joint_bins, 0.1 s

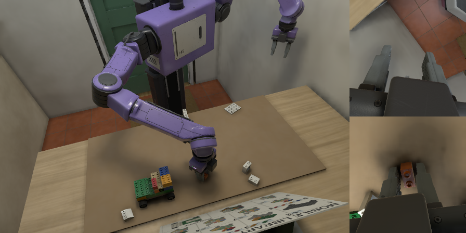R joints 97 56 65 89 -62 -83 44, 541 -337 28, 0 0 -100, 19 -98 0, 26. L joints 169 6 -12 126 7 -50 -69, 396 328 176, 0 0 -100, -95 -30 0, 48. Torso joints 699. Base. Camera 829 -623 754, -58 39 -71, 64 76 -10

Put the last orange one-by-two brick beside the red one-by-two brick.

128 128 128 128 128 128 128 1 128 128 128 128 128 128 128 132 128 128 128 128
